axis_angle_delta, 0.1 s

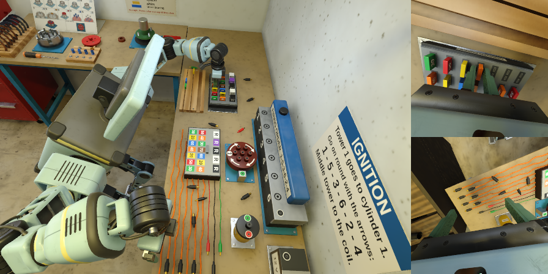R 440 -373 268, 0 0 -100, 0 100 0, 110. L 480 486 56, 0 0 -100, -14 99 0, 18. Base. Camera 543 -495 912, -5 58 -81, 98 17 6

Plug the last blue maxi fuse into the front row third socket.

right position: 0.0 0.0 0.0
left position: -0.2 0.1 1.8; rotation: 0.00 0.00 -1.00 1.5
base: 0.0 0.0 0.0
